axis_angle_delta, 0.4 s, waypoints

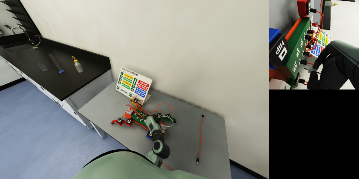R 362 -331 134, 40 -77 -50, 91 39 13, 0, tips 23 42 128, 25 66 130, 8 54 75, -14 52 67. Base. Head -24 44. Camera 105 -33 807, 66 -29 -69, -40 -92 0

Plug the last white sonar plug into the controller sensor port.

position: 0.0 0.0 -0.4; rotation: -0.51 0.85 0.13 1.8; thumb: 0.1 0.4 -0.1; index: 0.1 -0.5 -0.3; middle: 0.0 0.0 0.1; ring: 0.0 -0.1 0.1
base: 0.0 0.0 0.0
head: 0.6 0.0
